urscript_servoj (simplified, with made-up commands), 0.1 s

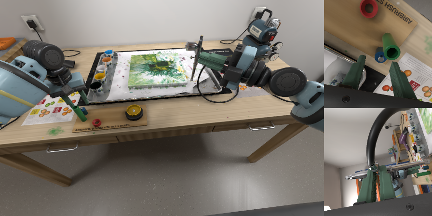R joints 80 61 -49 116 110 -12 -124, 580 -169 1026, 60 80 2, 0 2 -100, 8. L joints 95 34 -49 77 61 -106 51, 619 289 836, 3 0 -100, -34 94 -1, 43. Torso joints 344. Base. Head -6 49. Camera 212 -7 1241, 65 -6 -76, -10 -100 0
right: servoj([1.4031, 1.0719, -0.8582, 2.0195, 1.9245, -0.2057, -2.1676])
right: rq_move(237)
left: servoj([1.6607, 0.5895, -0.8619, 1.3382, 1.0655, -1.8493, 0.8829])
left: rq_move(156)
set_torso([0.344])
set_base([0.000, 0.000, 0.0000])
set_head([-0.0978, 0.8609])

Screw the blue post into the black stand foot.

right: servoj([1.4050, 1.0726, -0.8590, 2.0204, 1.9237, -0.2048, -2.1658])
right: rq_move(255)
left: servoj([1.6878, 0.5936, -0.8872, 1.2983, 1.0893, -1.8561, 1.0098])
set_head([-0.0994, 0.8601])
